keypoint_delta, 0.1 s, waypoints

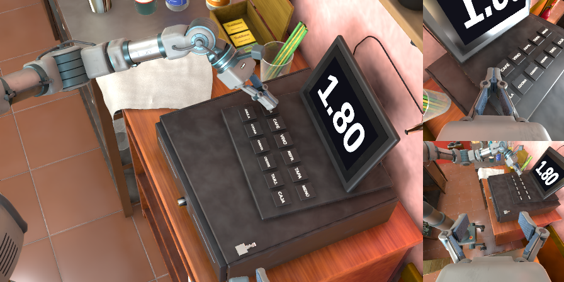R 22 890 347, -17 47 87, 98 -1 20, 96. L 134 1095 854, 71 60 -37, -47 1 -88, 0. Camera 1246, 0 83 56, 100 0 0

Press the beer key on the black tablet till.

R499500499501499500501499500 L508487455500501501500501501
